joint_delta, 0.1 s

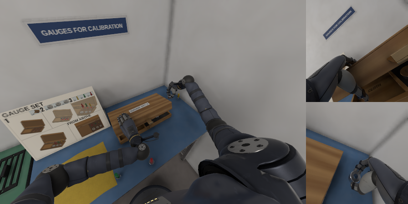R joints 29 38 -1 77 43 -71 2, 620 -443 100, 2 16 -99, 99 -12 0, 30, tips 15 24 124, 24 70 125, 6 69 125, -10 42 56, -22 42 51. L joints 51 5 -101 95 -33 -102 100, 513 -62 104, 73 8 -68, -68 -7 -73, 96, tips 15 13 123, 21 -105 125, 4 -107 126, -13 -107 122, -28 -105 102. Torso joints 790. Base. Camera 123 -37 645, 64 -32 -70, -45 -89 0

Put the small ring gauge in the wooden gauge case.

R445535532534596484406485t501515496i499491498m500492498r500500500l501500500 L500500501499500501500500t500497502i500499500m500500500r500500500l500500500 B500500500
